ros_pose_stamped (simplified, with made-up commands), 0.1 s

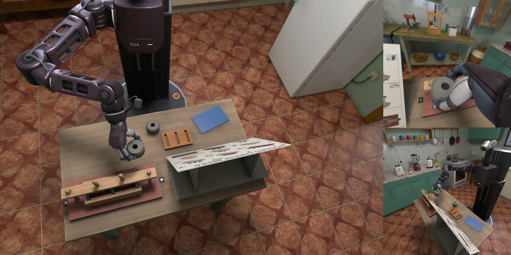R 581 -24 197, 18 47 -86, 94 -35 0, 49, tips 14 3 105, 20 65 105, 6 65 105, -9 35 47, -18 35 43. Base. Camera 904 51 986, -45 13 -88, 9 99 11
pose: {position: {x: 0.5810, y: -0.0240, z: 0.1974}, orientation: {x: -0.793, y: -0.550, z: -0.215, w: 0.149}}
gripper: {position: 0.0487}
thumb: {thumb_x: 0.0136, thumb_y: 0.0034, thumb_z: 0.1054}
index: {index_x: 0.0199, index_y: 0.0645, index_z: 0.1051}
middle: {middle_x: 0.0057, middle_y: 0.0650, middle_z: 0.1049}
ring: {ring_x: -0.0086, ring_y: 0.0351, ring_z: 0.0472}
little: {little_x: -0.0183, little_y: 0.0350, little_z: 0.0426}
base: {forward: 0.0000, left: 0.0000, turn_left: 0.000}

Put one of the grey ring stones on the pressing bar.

pose: {position: {x: 0.6172, y: -0.0476, z: 0.2118}, orientation: {x: -0.838, y: -0.479, z: -0.227, w: 0.130}}
gripper: {position: 0.0338}
thumb: {thumb_x: 0.0154, thumb_y: 0.0299, thumb_z: 0.1029}
index: {index_x: 0.0187, index_y: 0.0512, index_z: 0.1024}
middle: {middle_x: 0.0051, middle_y: 0.0500, middle_z: 0.1001}
ring: {ring_x: -0.0088, ring_y: 0.0353, ring_z: 0.0471}
little: {little_x: -0.0180, little_y: 0.0351, little_z: 0.0425}
